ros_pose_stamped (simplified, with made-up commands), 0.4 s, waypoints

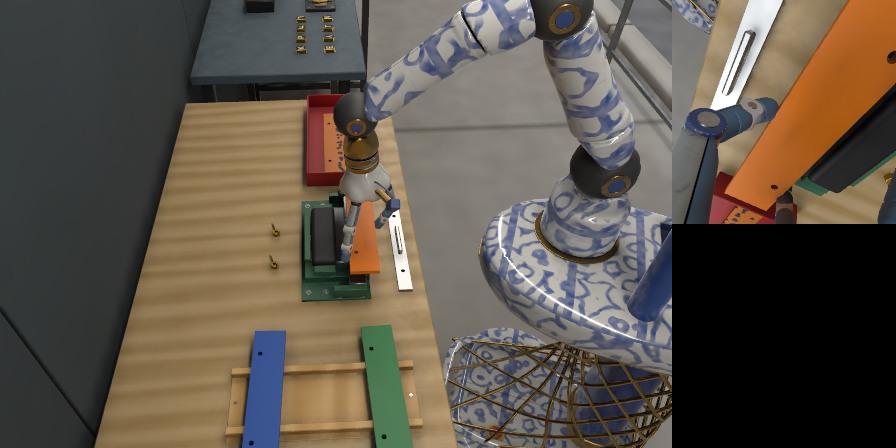R 442 140 66, -11 -5 -99, 92 36 -12, 127, tips 0 -14 146, 85 50 138, -88 51 136. Base. Camera 237 869 822, 25 -66 -71, -94 -35 -1
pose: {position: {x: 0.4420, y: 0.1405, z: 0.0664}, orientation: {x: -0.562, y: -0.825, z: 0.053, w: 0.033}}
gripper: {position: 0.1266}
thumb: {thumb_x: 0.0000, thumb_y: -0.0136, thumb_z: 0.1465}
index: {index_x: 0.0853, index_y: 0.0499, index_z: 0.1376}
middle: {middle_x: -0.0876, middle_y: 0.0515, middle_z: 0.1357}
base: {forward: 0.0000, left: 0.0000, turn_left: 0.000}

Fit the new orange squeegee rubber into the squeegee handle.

pose: {position: {x: 0.4421, y: 0.1403, z: 0.0567}, orientation: {x: -0.562, y: -0.825, z: 0.053, w: 0.032}}
gripper: {position: 0.1117}
thumb: {thumb_x: 0.0000, thumb_y: -0.0046, thumb_z: 0.1418}
index: {index_x: 0.0843, index_y: 0.0450, index_z: 0.1398}
middle: {middle_x: -0.0891, middle_y: 0.0479, middle_z: 0.1360}
base: {forward: 0.0001, left: 0.0000, turn_left: 0.000}
